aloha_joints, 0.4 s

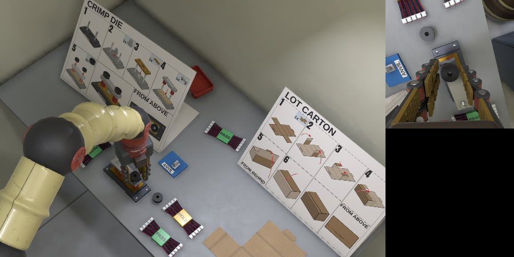R joints 11 22 36 86 0 36 126, 595 -109 873, -1 0 -100, -68 73 0, 35. Torso joints 243. Base. Camera -167 -394 2489, 51 9 -86, 27 -96 6
[0.192, 0.384, 0.634, 1.496, 0.000, 0.630, 2.197, 0.27, 0.243, 0.000, 0.000, 0.000]

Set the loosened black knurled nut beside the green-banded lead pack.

[0.189, 0.382, 0.634, 1.498, -0.007, 0.627, 2.930, 0.12, 0.243, 0.000, 0.000, 0.000]
